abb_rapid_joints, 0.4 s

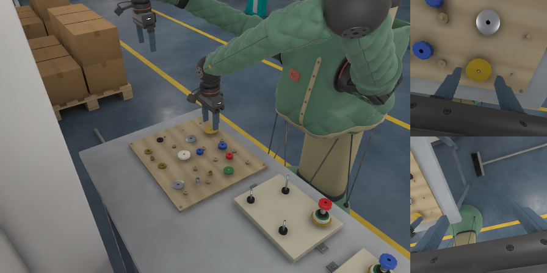R joints 125 63 -100 112 -68 104 -130, 645 -368 1091, 0 0 -100, 0 -100 0, 110. L joints 132 18 -124 123 117 -57 84, 562 -40 875, 0 0 -100, 0 -100 0, 59. Torso joints 466. Camera 1048 765 1497, -40 -70 -59, -86 52 -3
T_ROB_R: MoveAbsJ [125.3,63.4,-100.0,111.7,-67.6,103.9,-130.2], vmax, fine, tool0;
T_ROB_R: g_MoveTo 110.0;
T_ROB_L: MoveAbsJ [131.6,18.3,-124.0,123.0,117.3,-56.6,84.4], vmax, fine, tool0;
T_ROB_L: g_MoveTo 59.0;
Set_torso [466.0];

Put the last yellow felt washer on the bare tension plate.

T_ROB_L: MoveAbsJ [130.4,17.7,-124.8,123.2,115.6,-55.4,85.3], vmax, fine, tool0;
